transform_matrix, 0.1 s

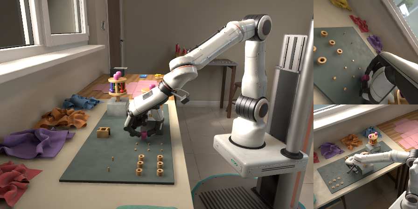R 596 121 25, -2 -21 -98, 100 -10 0, 8, tips 24 44 154, 26 85 157, 9 62 92, -14 58 82, -31 59 74. Base. Camera 745 937 410, -23 -93 -30, -97 23 1
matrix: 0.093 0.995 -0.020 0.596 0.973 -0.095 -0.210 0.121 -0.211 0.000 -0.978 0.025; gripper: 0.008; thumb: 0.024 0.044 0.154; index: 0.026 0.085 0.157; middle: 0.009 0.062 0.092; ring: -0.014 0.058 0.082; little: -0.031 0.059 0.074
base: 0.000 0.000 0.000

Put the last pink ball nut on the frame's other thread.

matrix: 0.092 0.995 -0.026 0.596 0.974 -0.095 -0.204 0.121 -0.206 -0.007 -0.979 0.057; gripper: 0.000; thumb: 0.025 0.050 0.152; index: 0.027 0.079 0.154; middle: 0.009 0.064 0.090; ring: -0.015 0.060 0.080; little: -0.031 0.060 0.072
